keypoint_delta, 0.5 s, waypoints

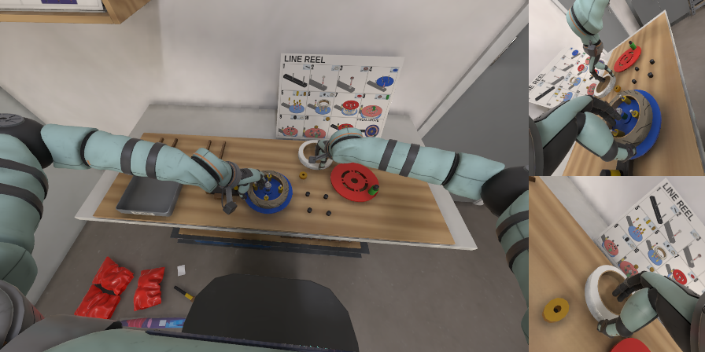R 187 530 424, 0 100 0, 0 0 100, 44, tips 13 11 105, 17 68 106, 4 67 105. L -39 491 279, 0 100 0, -78 0 -63, 44, tips 13 -11 104, 17 -68 105, 3 -68 105. Base. Camera 586, -1 83 56, 100 1 0

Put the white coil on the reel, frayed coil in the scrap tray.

R502521500499500510499500490t500505500i500495500m500495500 L502521501507499508492499493t500495500i500505500m500505500
